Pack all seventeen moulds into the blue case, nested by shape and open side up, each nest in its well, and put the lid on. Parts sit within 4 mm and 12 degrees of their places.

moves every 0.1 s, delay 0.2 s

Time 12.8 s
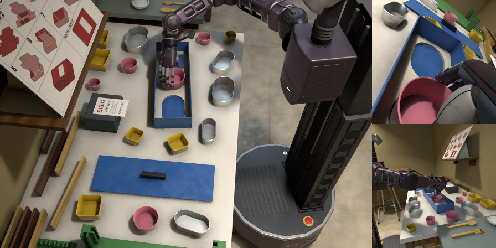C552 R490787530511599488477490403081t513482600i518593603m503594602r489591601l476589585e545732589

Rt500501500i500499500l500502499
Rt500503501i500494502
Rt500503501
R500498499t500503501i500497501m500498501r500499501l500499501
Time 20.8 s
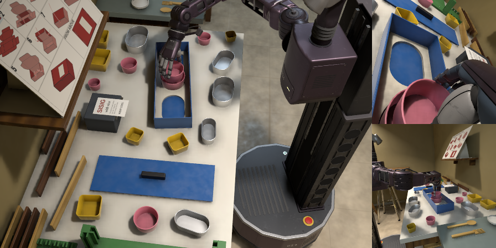C552 R490779530503600491452494412081t513492604i518586605m503585605r489583602l477578590e551730593

R500507499
R500504499
hold
hold
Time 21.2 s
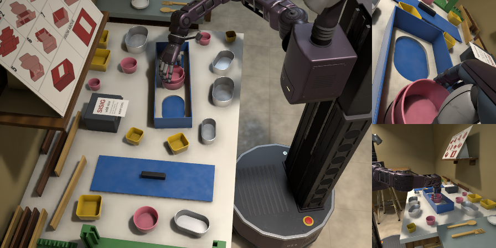C552 R490783530503600491452494412081t512492604i518586605m503585605r489583602l477578590e551731593

hold
Rt499514503i499493502m501493501r500498500
R501498499t501500500i500499500m500499500r500499500
Rt500498499i500502499m500502500r500502500l500502499
R501497499t500497499i500504498m500504500r500504500l500504498
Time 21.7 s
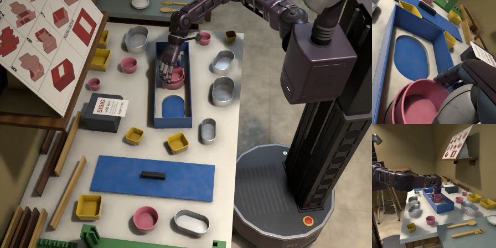C552 R490783530503600491452494412081t513490603i518587605m503586605r489583602l477578590e551731593

Rt500493496i500511494m500511496r500513497l500511494
Rt500494496i500510495l499515491
Rt500497498m500505497
hold
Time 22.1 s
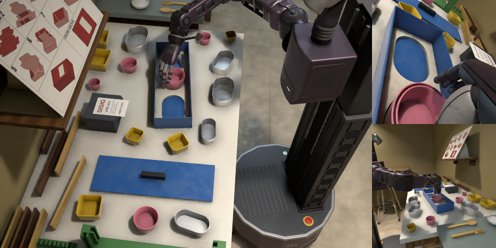C552 R490783530503600491452494412081t513484600i518592603m503595602r489594600l477586587e551731593

R500499500r501501499l499505496
R499494501500501500500t501500500l499503498
R497489504500503500500l499503498
R493488510500507500500t500500499
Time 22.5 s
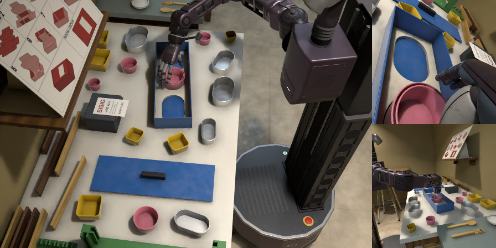C552 R489782530503600491452494413081t513484600i517592603m503596601r490596599l477592583e551731593

R489489517500511500500t499500500l500500499
R484492524500515500500i500503498
R480496529500517501500i500503498
R478498532500519501500i500503498l500501500
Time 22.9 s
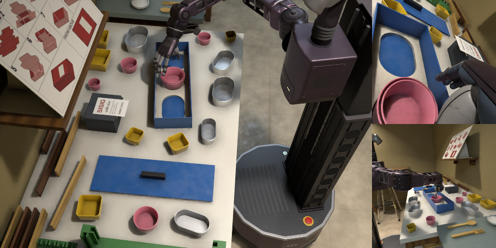C552 R485778537502599490439493421081t513484600i517593603m503596601r490596598l476593582e553729594

R477499533500520500500l501500501e503496502
R477499532501520500500l500500501e499495500
R477499531501520501500
R478499532500520501500
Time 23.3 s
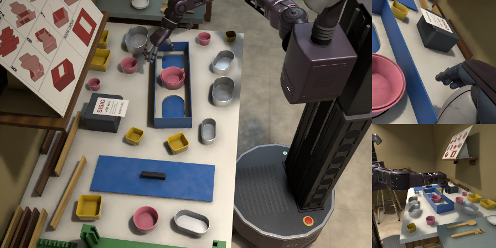C552 R475777551499599490420493441081t513484600i517592603m503596601r490596598l476593582e554728595

R478498533500520501500l500501499
R478499532501519501500
R477499531501519500500
R477499531500520500500
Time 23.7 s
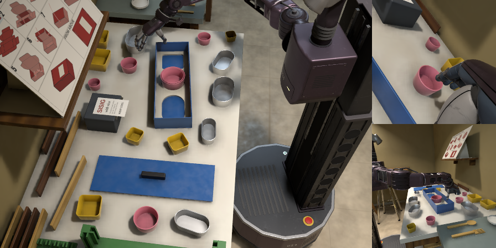C552 R465777565495599491406493466081t513484600i517592603m503596601r490596598l477592583e552728594

R478501532500520501500
R480504529501518501500
R482507526501516501500
R485508521501514500500
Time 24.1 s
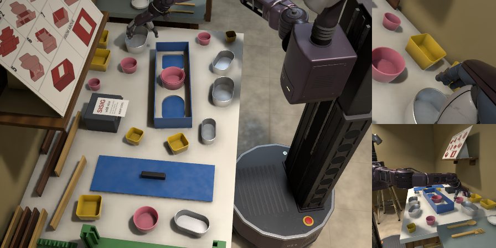C552 R455778579493599492400493494081t513484600i517592603m503596601r490596598l477592583e548729591

R488507516501511500500
R492505511501507501500
R496503506501504501500
R499501502
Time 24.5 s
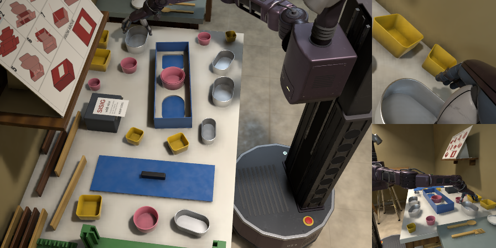C552 R450781587492599494401492510081t513484600i517592603m503596601r490596598l477592583e543730587

hold
R501499499500500500500
hold
R501500499t500498499i500506497m501502500r500501500l500503497
R502505499e500500500
R502510499e498501499
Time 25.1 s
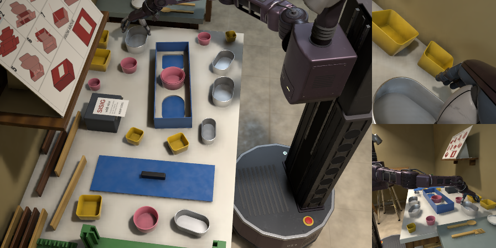C552 R449781588491599494401492512081t513484600i517593603m503596601r490596598l477592583e542730587

R501513499i500503498
R501515499499500500500
R501512499
R501508499
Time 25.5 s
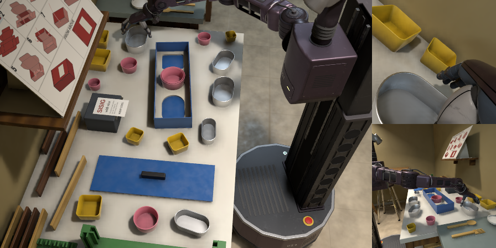C552 R449786588491599494401492512081t513482599i517595602m504597602r490597598l477592582e542732586

hold
hold
hold
hold
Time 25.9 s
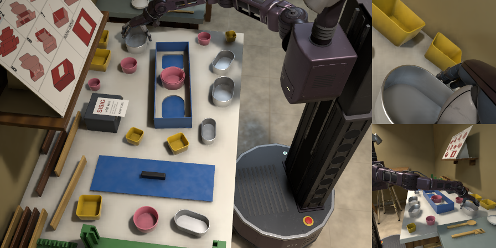C552 R449789588491599493401492512081t513482599i517595602m504597602r490597598l477592582e541733586

Rt500505502i501490503m500493503r500493504l499494504
R501500499t500512506i501483504m500487504r500487504l499487508
Ri500494502m500487503r500487503
Rt500499499i500502499m500489501r500489501l500495502
Rt500507502i500496501m500499500r499500500
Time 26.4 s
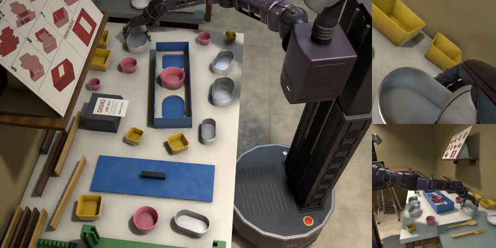C552 R449789588491599493401492512081t512484601i518587605m504586605r490586602l477581590e541733586

R501500499t500518505i500488503m500499501r500499500l500502499
R502496499t500529506i499485503m500497501r500497500
R503491498t500530505i499484502m500493500r501496501l499502499
R507482497500499501500i499482503m500492500r501494501
